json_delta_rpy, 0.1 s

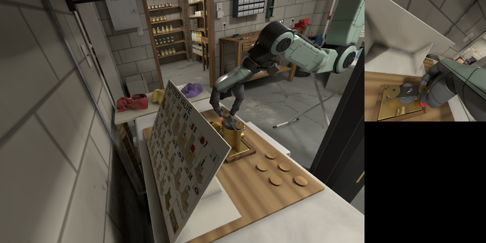R 484 212 156, 3 0 -100, 100 -5 3, 21, tips 20 36 149, 32 75 151, 7 77 150, -13 51 67. Base. Camera 499 752 476, 24 -80 -55, -97 -20 -13

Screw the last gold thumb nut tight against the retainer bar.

{"arm": {"index": {"index_x": 0.4, "index_y": 1.4, "index_z": -0.4}}}
